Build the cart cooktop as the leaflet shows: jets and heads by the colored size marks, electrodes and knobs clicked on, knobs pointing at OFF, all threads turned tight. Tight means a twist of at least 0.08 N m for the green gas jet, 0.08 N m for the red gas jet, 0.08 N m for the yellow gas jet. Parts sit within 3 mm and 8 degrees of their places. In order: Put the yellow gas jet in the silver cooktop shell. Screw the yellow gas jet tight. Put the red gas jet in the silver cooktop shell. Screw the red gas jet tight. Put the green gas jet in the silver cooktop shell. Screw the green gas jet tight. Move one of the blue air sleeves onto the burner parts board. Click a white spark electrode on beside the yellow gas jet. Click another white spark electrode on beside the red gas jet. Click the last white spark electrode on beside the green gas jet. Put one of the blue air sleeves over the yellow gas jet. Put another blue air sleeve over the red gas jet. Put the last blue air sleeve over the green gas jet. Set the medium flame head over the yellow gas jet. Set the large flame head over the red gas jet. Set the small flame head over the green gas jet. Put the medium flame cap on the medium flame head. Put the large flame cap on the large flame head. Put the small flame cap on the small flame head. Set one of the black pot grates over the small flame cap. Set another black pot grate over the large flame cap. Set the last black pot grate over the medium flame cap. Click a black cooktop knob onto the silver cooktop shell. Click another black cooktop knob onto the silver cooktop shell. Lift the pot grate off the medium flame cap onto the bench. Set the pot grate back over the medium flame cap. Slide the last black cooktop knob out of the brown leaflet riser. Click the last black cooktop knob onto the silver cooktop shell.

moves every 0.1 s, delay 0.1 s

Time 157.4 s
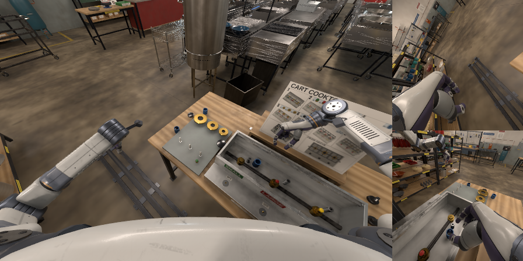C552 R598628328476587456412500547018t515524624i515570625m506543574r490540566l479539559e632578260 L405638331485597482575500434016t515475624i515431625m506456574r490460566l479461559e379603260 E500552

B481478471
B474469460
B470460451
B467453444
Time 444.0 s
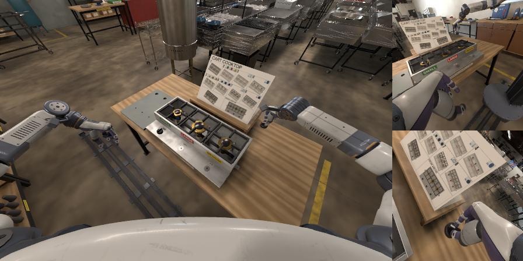C552 R597634368501600500519500598002t515534625i516556626m507545563r490542556l479541551e628578270 L403628331523587456411500454018t515476624i515431626m506457574r490460566l479461560e366577264 E500552

R497496501
hold
hold
hold
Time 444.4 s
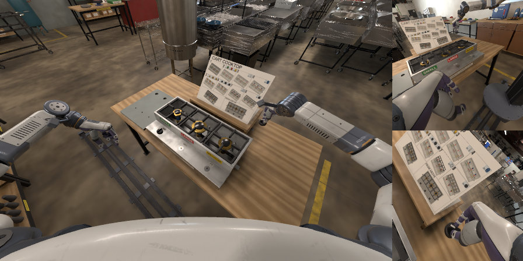C552 R594630369501600500525500597002t515534625i516556626m507545563r490542556l478542551e627578272 L403628331523587456411500454018t515476624i515431626m506457574r490460566l479461560e366577264 E500552

hold
hold
R499501499
hold
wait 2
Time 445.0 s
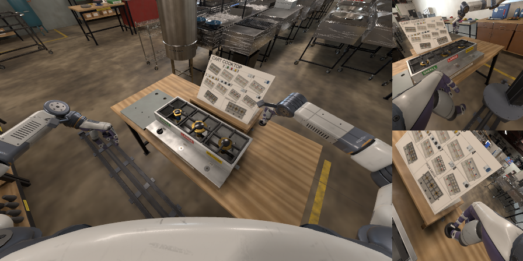C552 R594631369501600500525500597002t515534625i516556626m507545563r490542556l478542551e627579272 L403628331523587456411500454018t515476624i515431626m506457574r490460566l479461560e366577264 E500552

hold
B502502497
B504505494
R500500501 B507509490
R499500501500501500500 B509511486
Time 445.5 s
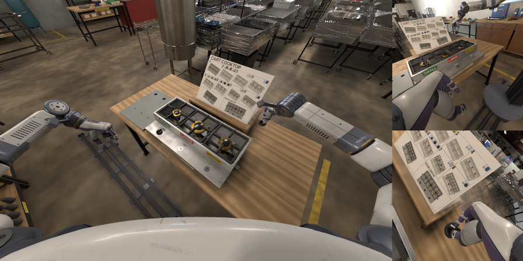C552 R594631369501600500525500597002t515534625i516556626m507545563r490542556l478542551e627579273 L403628331523587456411500454018t515476624i515431626m506457574r490460566l479461560e366577264 E500552

B512514483
B514517480
B515520476
B517524472
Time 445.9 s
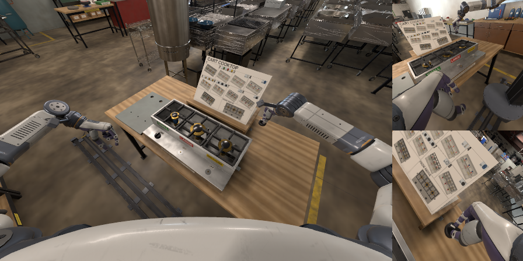C552 R594631369501600500525500597002t515534625i516556626m507545563r490542556l478542551e628579273 L403628331523587456411500454018t515476624i515431626m506457574r490460566l479461560e367577262 E500552

B520527470
R499500501 B522531467
B523535464
B524538461
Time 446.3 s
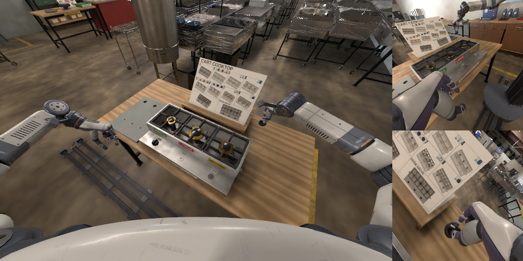C552 R594631369501600500525500597002t515534625i516556626m507545563r490542556l478542551e628579273 L403628331523587456411500454018t515476624i515431626m506457574r490460566l479461560e367577262 E500552

B525542458
B525546456
B526550454
B526555451
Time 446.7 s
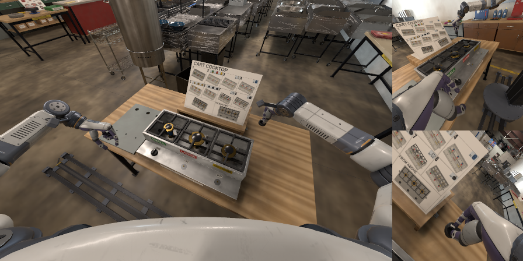C552 R594631370501600500525500597002t515534625i516556626m507545563r490542556l478542551e629579273 L403628331523587456411500454018t515476624i515431626m506457574r490460566l479461560e368577261 E500552

B525559449
B524561448
B522564447
B520569445
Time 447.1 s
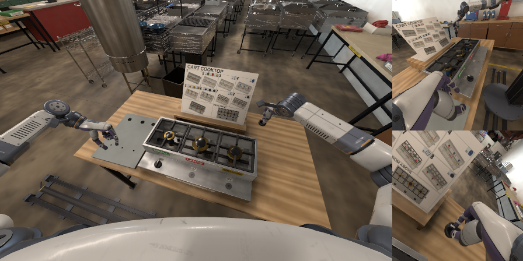C552 R594631369501600500525500597002t515534625i516556626m507545563r490542556l478542551e630579274 L403628331523587456411500454018t515476624i515431626m506457574r490460566l479461560e369577261 E500552

B518571444
B516573444
B514576442
B510577442
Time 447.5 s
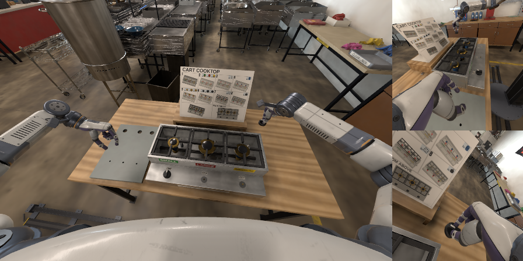C552 R594631369501600500525500597002t515534625i516556626m507545563r490542556l478542551e630579274 L403628331523587456411500454018t515476624i515431626m506457574r490460566l479461560e369577261 E500552

B507578441
B504578442
B500577443
B496576443
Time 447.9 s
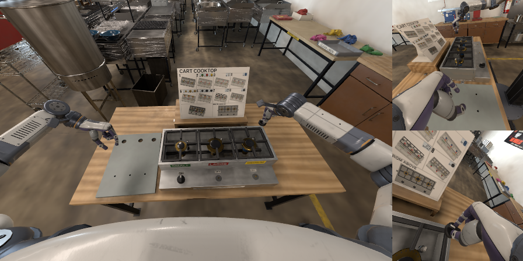C552 R594631369501600500525500597002t515534625i516556626m507545563r490542556l478542551e627579272 L403628331523587456411500454018t515476624i515431626m506457574r490460566l479461560e366577264 E500552

B494575443
B491573444
B488571445
B486568447
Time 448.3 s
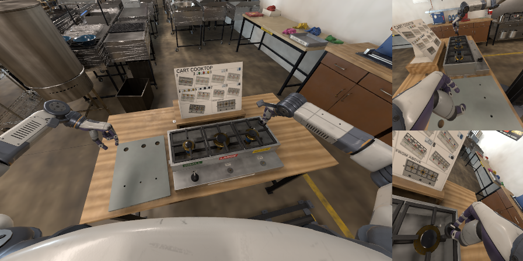C552 R594631369501600500525500597002t515534625i516556626m507545563r490542556l478542551e630579276 L403628331523587456411500454018t515476624i515431626m506457574r490460566l479461560e369577262 E500552

B484564448
B482561450
B481556452
B479553454
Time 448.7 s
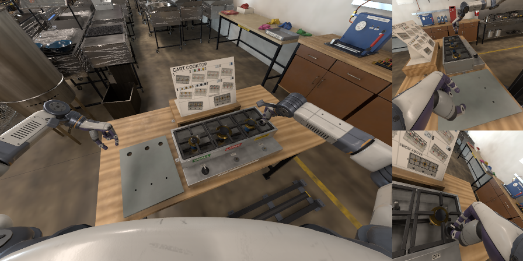C552 R594631369501600500525500597002t515534625i516556626m507545563r490542556l478542551e628579272 L403628331523587456411500454018t515476624i515431626m506457574r490460566l479461560e367577265 E500552

B479549456
B480545458
B480541461
B480537464
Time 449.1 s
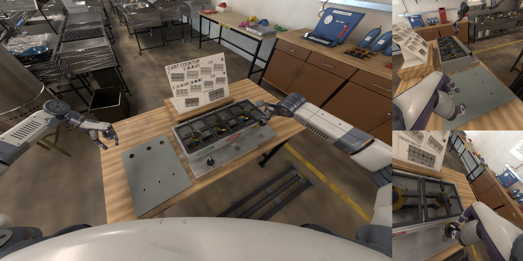C552 R594630370501600500525499597002t515534625i516556626m507545563r490542556l478542551e629579275 L403628331523587456411500454018t515476624i515431626m506457574r490460566l479461560e368577264 E500552

B481533467
B482529470
B484525473
B486522476
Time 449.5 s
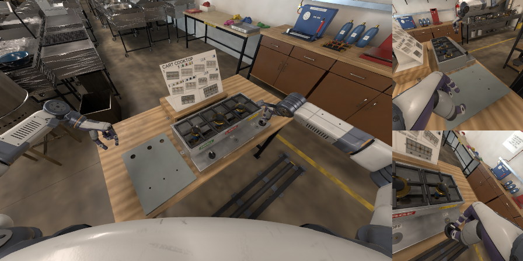C552 R594631370501600500525500597002t515534625i516556626m507545563r490542556l478542551e628579275 L403628331523587456411500454018t515476624i515431626m506457574r490460566l479461560e367577264 E500552

B487518480
B489514483
B492511486
B494509490
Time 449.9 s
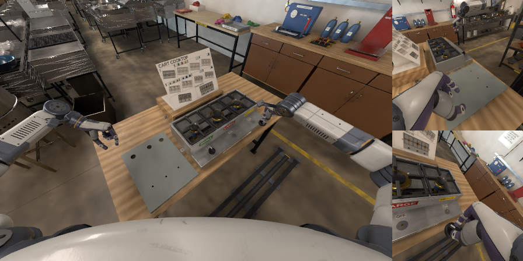C552 R594631370501600500525500597002t515534625i516556626m507545563r490542556l478542551e628579274 L403628331523587456411500454018t515476624i515431626m506457574r490460566l479461560e367577264 E500552

B496506494
hold
hold
hold
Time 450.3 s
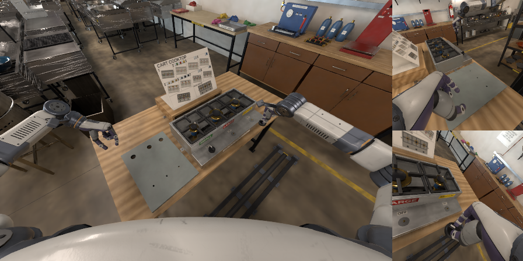C552 R594631369501600500525500597002t515534625i516556626m507545563r490542556l478542551e628579272 L403628331523587456411500454018t515476624i515431626m506457574r490460566l479461560e367577264 E500552

hold
hold
hold
R496502500500502500500
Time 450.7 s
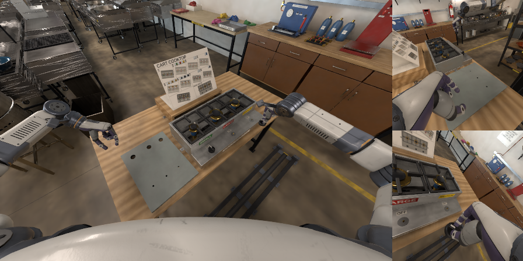C552 R594631369501600500525500597002t515534625i516556626m507545563r490542556l478542551e627579272 L403628331523587456411500454018t515476624i515431626m506457574r490460566l479461560e366577264 E500552

R491506501500505500500
R482513502500510500500
R475517503500515500500
R470521504500518500500
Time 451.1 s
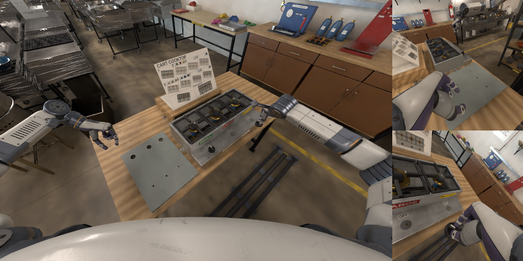C552 R589634370501600500535500594002t515534625i516556626m507545563r490542556l478542551e625581275 L403628331523587456411500454018t515476624i515431626m506457574r490460566l479461560e366577264 E500552

R467522504500519500500
R466523504500519500500
R466523504500520500500
R467523504500520499500
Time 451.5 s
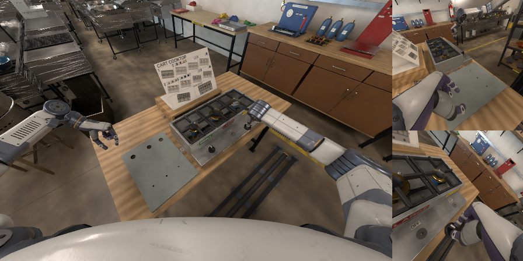C552 R575643372500600500559500581002t515534625i516556626m507545563r490542556l478542551e613591284 L403628331523587456411500454018t515476624i515431626m506457574r490460566l479461560e366577264 E500552

R468523503500519499500e462517520
R477522502501515500500
R488518502501511500500
R496512500500507500500
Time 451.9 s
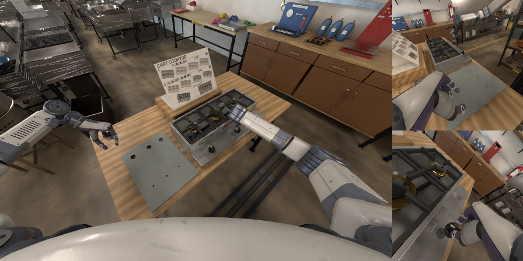C552 R565651373501600500576500566002t515534625i516556626m507545563r490542556l478542551e599599292 L403628331523587456411500454018t515476624i515431626m506457574r490460566l479461560e366577264 E500552

hold
R500500500 L500500500
hold
hold
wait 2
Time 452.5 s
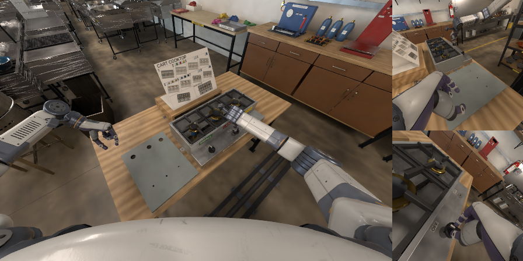C552 R564655373501600500579499561002t515534625i516556626m507545563r490542556l478542551e596600293 L403628331523587456411500454018t515476624i515431626m506457574r490460566l479461560e366577264 E500552

R501499500
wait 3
R499501500
R498502501
R496504501501500501500
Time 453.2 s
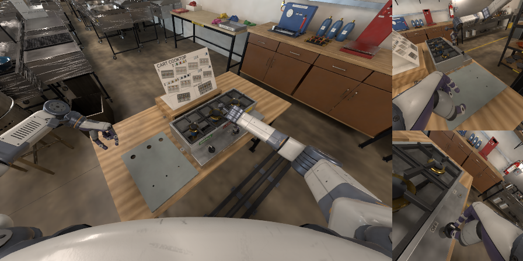C552 R564654373501600500579499561002t515534625i516556626m507545563r490542556l478542551e596600293 L403628331523587456411500454018t515476624i515431626m506457574r490460566l479461560e366577264 E500552

R495504501
R496504501501500501500
R497504501
R499505500
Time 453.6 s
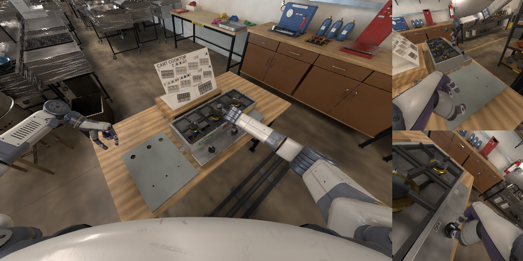C552 R562656374500600501579500561002t515534625i516556626m507545563r490542556l478542551e594601293 L403628331523587456411500454018t515476624i515431626m506457574r490460566l479461560e366577264 E500552

R500506500
R501507500
R500506500
R500506500
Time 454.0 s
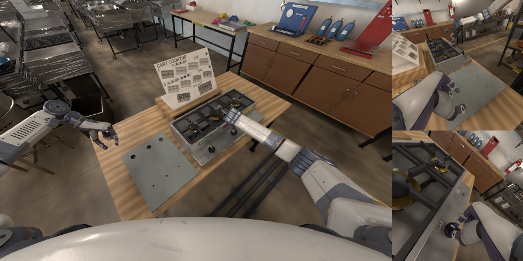C552 R562658374499600501579500561002t515534625i516556626m507545563r490542556l478542551e594602292 L403628331523587456411500454018t515476624i515431626m506457574r490460566l479461560e366577264 E500552

R500506500
R500506500
R500504500
R500500500
